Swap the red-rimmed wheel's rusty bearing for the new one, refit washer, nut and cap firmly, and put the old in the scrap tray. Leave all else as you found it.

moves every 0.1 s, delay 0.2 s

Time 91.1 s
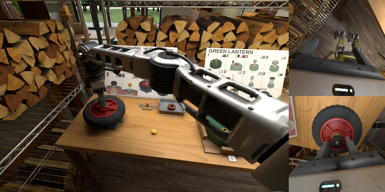C537 R454590359500600500547500412052e514534319 L427544256500600500592500540110e398482191 E476537

R500500500500444500500
R500500500500444500500
R500500500500444500500
R500500500500443500500
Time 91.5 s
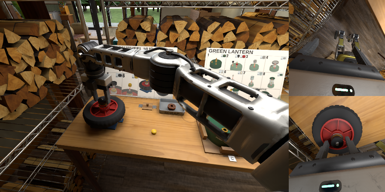C537 R454590359500600500597500476052e514534319 L427544256500600500592500540110e398482191 E476537

R500500500500447500460
R500500500500467500460
R500500500500488500460
hold
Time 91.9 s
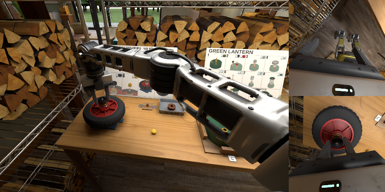C537 R454590359500600500585500553036e514534319 L427544256500600500592500540110e398482191 E476537

R500500500500504500500
R500500500500525500500
R500500500500547500500
R500500500500558500500
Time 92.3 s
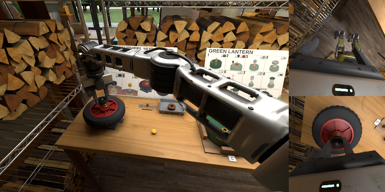C537 R454590359500600500591500541035e514534319 L427544256500600500592500540110e398482191 E476537

R500500500500560500500
R500500500500560500500
R500500500500560500500
R499500500500560500500
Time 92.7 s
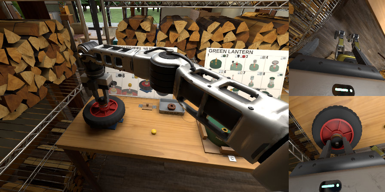C537 R454590359500600500595500468035e514534319 L427544256500600500592500540110e398482191 E476537

R499500500500560500500
R499500500500561500500
R499500501500561500500
R499500501500560501500
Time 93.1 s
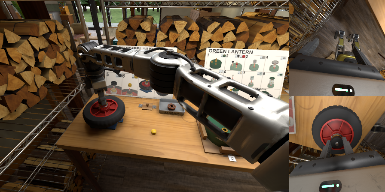C537 R454590359500600500535500406035e514534319 L427544256500600500592500540110e398482191 E476537

R499500501500560501500
R499500501500561500500
R499500501500561500500
R499500502500560501500
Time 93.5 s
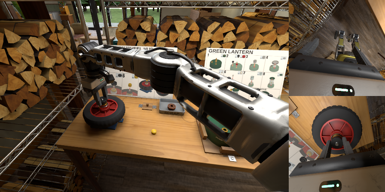C537 R454590359500600500440500420035e514534319 L427544256500600500592500540110e398482191 E476537

R499500502500560501500
R499500502500561500500
R499500502500561500500
R500500502501560500500
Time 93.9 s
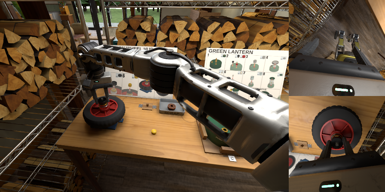C537 R454590359500600500401500486035e514534319 L427544256500600500592500540110e398482191 E476537

R500500502501560500500
R500500502500561500500
R500500502500561500500
R500500502500560500500
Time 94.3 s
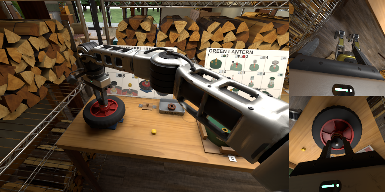C537 R454590359500600500426500568035e514534319 L427544256500600500592500540110e398482191 E476537

R501500502500556500500
R501500501500536500500
R501500501500514500500
hold
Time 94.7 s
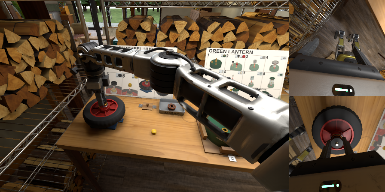C537 R454590359499600500500500600035e514534319 L427544256500600500592500540110e398482191 E476537

hold
R501500501500500500517
hold
hold
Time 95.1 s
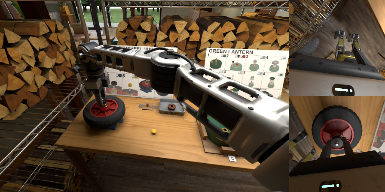C537 R454590359499600500505500600035e515534319 L427544256500600500592500540110e398482191 E476537

hold
R499500500500496500500
R500500500500475500500
R500500500500453500500
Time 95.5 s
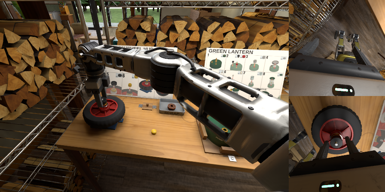C537 R454590359499600500503500600052e514534319 L427544256500600500592500540110e398482191 E476537

R500500500500442500500
R499500499500440500500
R500500500501439500500
R500500500501439500500
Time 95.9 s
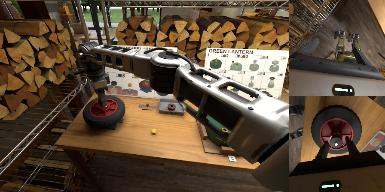C537 R454590359500600500432500574052e514534319 L427544256500600500592500540110e398482191 E476537

R500500500500440500500
R500500500500440500500
R500500500500440500500
R500500500500440500500
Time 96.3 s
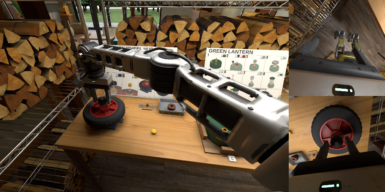C537 R454590359500600500400500493052e514534319 L427544256500600500592500540110e398482191 E476537

R500500500500440500500
R500500500500439500500
R500500500500439500500
R500500500500440500500
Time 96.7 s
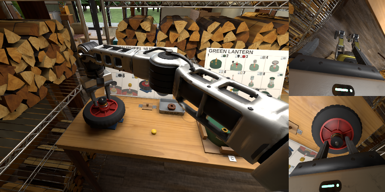C537 R454590359500600500433500425052e514534319 L427544256500600500592500540110e398482191 E476537

R500500500500440501500
R500500500500440501500
R500500500500440500500
R500500500500440500500
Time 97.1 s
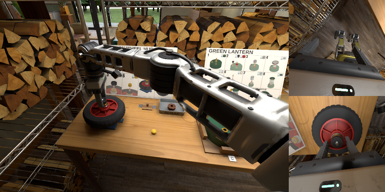C537 R454590359500600500517500401052e514534319 L427544256500600500592500540110e398482191 E476537

R500500500500439500500
R500500500500439500500
R500500500500440500500
R500500500500440500500
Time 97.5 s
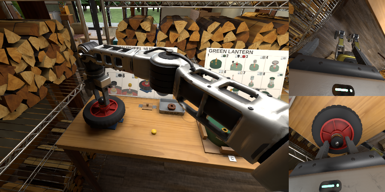C537 R454590359500600500592500461052e514535319 L427544256500600500592500540110e398482191 E476537

R500500500500440500500
R500500500500444500460
R500500500500464500460
R500500500500486500460
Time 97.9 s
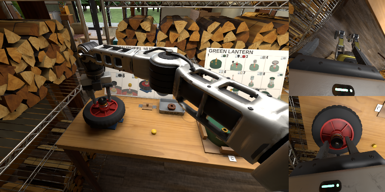C537 R454590359500600500593500536052e514535319 L427544256500600500592500540110e398482191 E476537

R500500500500498500490
R500500500500505500490
R500500500500525500490
R500500500500547500500
